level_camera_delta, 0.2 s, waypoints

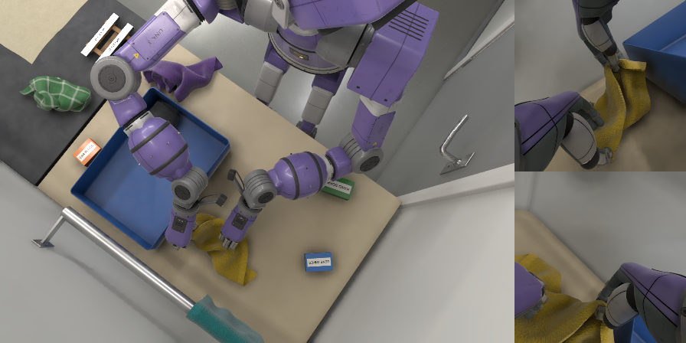R -189 1223 5, -3 100 -9, -36 -9 -93, 0, tips 13 44 122, 19 59 126, 3 58 126, -12 51 122. L -74 1281 27, -8 99 -8, 50 11 86, 39, tips 16 -24 123, 21 -78 125, 4 -79 124, -12 -80 121. Base. Camera 1302, 0 99 15, 100 0 0

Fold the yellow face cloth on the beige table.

R500500500500500500500t505522489i501481492m501490495r500500500 L500503499500500500465t502477493i499518497m500512499r500508500 B500500500
